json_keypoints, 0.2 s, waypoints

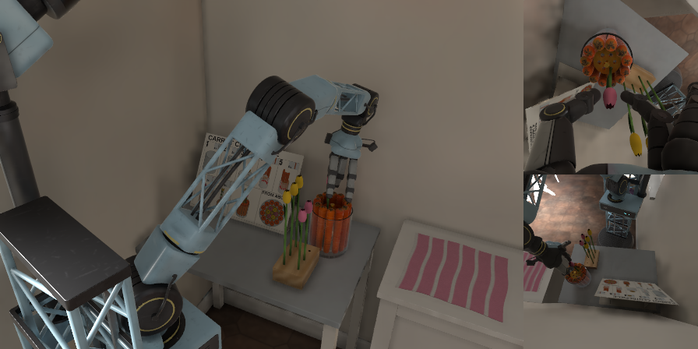R 792 6 1033, -14 15 -98, -74 -67 0, 34, tips 0 -30 176, 30 124 157, 0 28 178, -30 124 157. Base. Camera -316 -678 1806, 64 57 -51, 68 -74 2
{"arm": {"points": [808.2, -11.9, 1150.3, 811.8, 24.4, 1032.8, 771.7, -11.7, 1032.8], "thumb": [0.0, -29.6, 175.8], "index": [30.3, 124.2, 157.1], "middle": [0.0, 27.6, 178.1], "ring": [-30.3, 124.5, 157.0]}, "base": [0.0, 0.0, 0.000]}

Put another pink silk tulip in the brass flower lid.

{"arm": {"points": [808.3, -11.8, 1152.6, 811.9, 24.5, 1035.1, 771.8, -11.7, 1035.1], "thumb": [0.0, -30.3, 175.7], "index": [30.3, 123.5, 157.6], "ring": [-30.3, 124.0, 156.8]}}
